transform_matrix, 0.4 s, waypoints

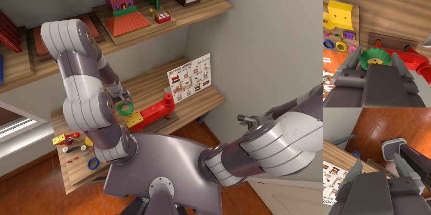R 257 -393 323, 0 -1 -100, -100 3 0, 94. L 329 306 308, 0 2 -100, 65 -76 -1, 89. Base. Camera 4 10 973, 45 8 -89, 17 -99 0
right matrix: -0.035 -0.999 0.004 0.257 -0.999 0.035 -0.009 -0.393 0.009 -0.004 -1.000 0.323; gripper: 0.094
left matrix: 0.761 0.648 0.002 0.329 0.648 -0.761 0.016 0.306 0.011 -0.011 -1.000 0.308; gripper: 0.089
base: 0.000 0.000 0.000

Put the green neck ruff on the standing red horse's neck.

right matrix: -0.035 -0.999 0.004 0.258 -0.999 0.035 -0.008 -0.393 0.008 -0.005 -1.000 0.323
left matrix: 0.762 0.648 0.006 0.402 0.648 -0.762 0.003 0.175 0.007 0.002 -1.000 0.336; gripper: 0.084
